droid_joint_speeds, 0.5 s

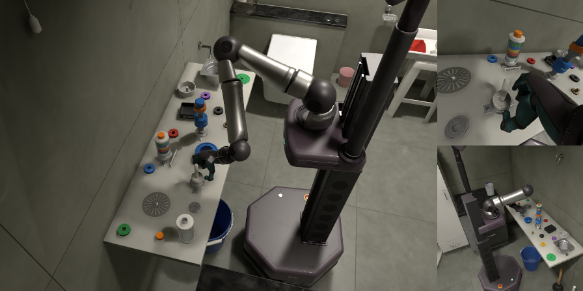R joints 18 77 53 125 45 -81 -7, 459 145 878, 28 27 -92, 70 -71 0, 33, tips 15 14 110, 15 80 110, 6 43 74, -10 41 64, -22 40 58. Torso joints 783. Base. Camera 285 961 2070, 8 -63 -77, -99 -12 0

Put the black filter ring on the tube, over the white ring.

[0.37, -0.05, -0.01, 0.11, 0.26, -0.12, 0.19, 0.66, 0.000, 0.000, 0.000, 0.000, 0.000, 0.000, 0.000, 0.000, 0.000, 0.000, -0.002, 0.003, -0.001, -0.002, 0.001, 0.000, 0.000, 0.000, 0.000]
